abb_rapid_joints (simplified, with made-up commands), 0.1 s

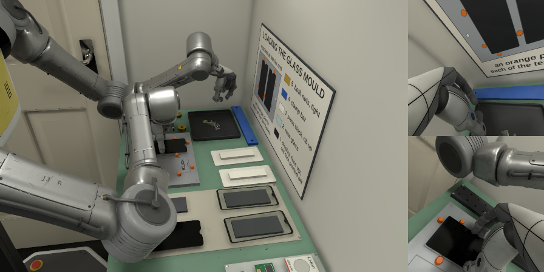R joints 55 14 -71 106 53 -63 7, 454 192 22, 0 -1 -100, 1 100 -1, 54, tips 13 16 134, 26 85 135, 7 87 135, -11 47 60. L joints 31 19 -9 99 -3 -101 47, 685 338 86, 0 -1 -100, -82 -57 0, 5, tips 17 -35 122, 19 -66 124, 7 -46 80, -11 -43 71. Torso joints 721. Base. Camera 457 -594 611, 14 80 -58, 99 -15 2
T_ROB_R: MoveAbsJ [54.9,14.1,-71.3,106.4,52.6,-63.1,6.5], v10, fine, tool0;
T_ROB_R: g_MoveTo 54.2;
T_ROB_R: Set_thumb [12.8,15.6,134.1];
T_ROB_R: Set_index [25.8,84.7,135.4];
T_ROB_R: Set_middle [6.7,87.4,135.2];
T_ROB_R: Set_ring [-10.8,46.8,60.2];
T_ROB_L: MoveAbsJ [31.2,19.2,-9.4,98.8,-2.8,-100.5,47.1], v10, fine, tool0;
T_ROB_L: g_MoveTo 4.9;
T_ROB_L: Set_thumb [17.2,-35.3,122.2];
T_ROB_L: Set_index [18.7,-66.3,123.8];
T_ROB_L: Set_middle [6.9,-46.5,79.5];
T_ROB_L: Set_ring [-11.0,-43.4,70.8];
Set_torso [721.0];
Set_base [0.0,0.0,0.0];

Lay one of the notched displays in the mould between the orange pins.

T_ROB_R: MoveAbsJ [54.6,14.0,-71.5,106.1,52.4,-62.7,6.3], v30, fine, tool0;
T_ROB_R: g_MoveTo 39.2;
T_ROB_R: Set_thumb [12.7,24.4,133.4];
T_ROB_R: Set_index [25.6,82.3,135.2];
T_ROB_R: Set_middle [6.6,82.1,134.9];
T_ROB_R: Set_ring [-10.8,46.1,60.6];
T_ROB_L: g_MoveTo 4.8;
T_ROB_L: Set_thumb [17.0,-35.5,122.2];
T_ROB_L: Set_index [18.7,-66.2,123.7];
T_ROB_L: Set_middle [6.9,-46.5,79.7];
T_ROB_L: Set_ring [-11.1,-43.4,70.3];
